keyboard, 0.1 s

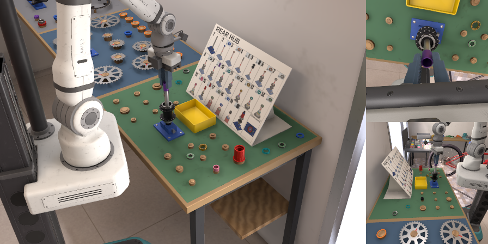R -85 815 1274, 0 100 0, 73 0 -68, 18. Camera 1023, -2 61 79, 100 3 0

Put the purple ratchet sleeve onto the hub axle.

> f14 x4
